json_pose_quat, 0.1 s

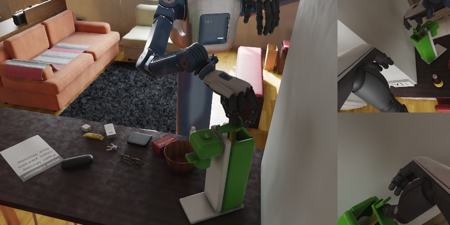R 1029 -177 446, 31 23 -92, 71 59 39, 38, tips 22 33 176, 30 95 178, 6 90 178, -14 61 79, -31 59 72. L 603 28 635, 0 0 -100, -100 0 0, 136, tips 21 16 175, 30 -149 177, 6 -149 178, -18 -150 173, -40 -147 146. Camera 1801 -592 1033, -82 16 -55, 19 98 0
{"right": {"position": [1.029, -0.177, 0.446], "rotation": [0.095, 0.421, 0.885, 0.174], "gripper": 0.038, "thumb": [0.022, 0.033, 0.176], "index": [0.030, 0.095, 0.178], "middle": [0.006, 0.090, 0.178], "ring": [-0.014, 0.061, 0.079], "little": [-0.031, 0.059, 0.072]}, "left": {"position": [0.603, 0.028, 0.635], "rotation": [0.000, 0.707, -0.707, -0.001], "gripper": 0.136, "thumb": [0.021, 0.016, 0.175], "index": [0.030, -0.149, 0.177], "middle": [0.006, -0.149, 0.178], "ring": [-0.018, -0.150, 0.173], "little": [-0.040, -0.147, 0.146]}}

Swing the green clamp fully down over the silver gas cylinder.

{"right": {"position": [1.028, -0.171, 0.434], "rotation": [0.094, 0.421, 0.885, 0.176], "gripper": 0.034, "thumb": [0.025, 0.037, 0.177], "middle": [0.007, 0.089, 0.178], "ring": [-0.014, 0.062, 0.079], "little": [-0.030, 0.059, 0.072]}}
